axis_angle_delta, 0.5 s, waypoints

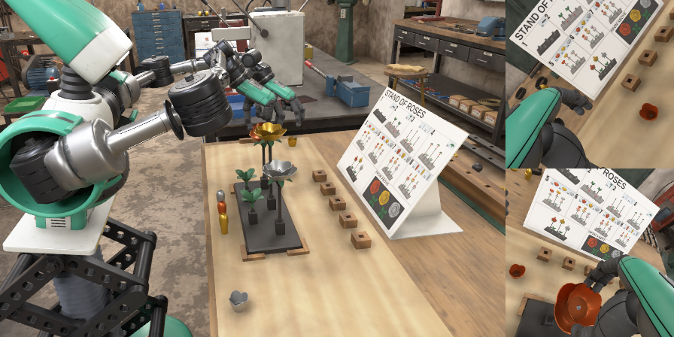R 496 121 226, 0 3 -100, 97 -25 -1, 51, tips 15 13 124, 24 79 125, 6 79 125, -10 41 59, -21 41 54. L 590 320 165, 0 0 -100, -91 41 0, 87, tips 15 4 124, 24 -98 125, 6 -98 125, -10 -40 66, -21 -39 60. Base. Camera 360 -895 598, 9 89 -44, 99 -12 -4

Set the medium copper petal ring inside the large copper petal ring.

right position: 0.0 0.0 -0.5; gripper: 3.6; thumb: 0.0 0.5 -0.1; index: -0.1 -0.3 -0.1; middle: 0.0 -0.3 -0.1; ring: 0.0 0.0 0.1; little: 0.0 0.0 0.0
left position: 0.0 0.0 0.0; gripper: 8.7; thumb: 0.0 0.0 0.0; index: 0.0 0.0 0.0; middle: 0.0 0.0 0.0; ring: 0.0 0.0 0.0; little: 0.0 0.0 0.0
base: 0.0 0.0 0.0
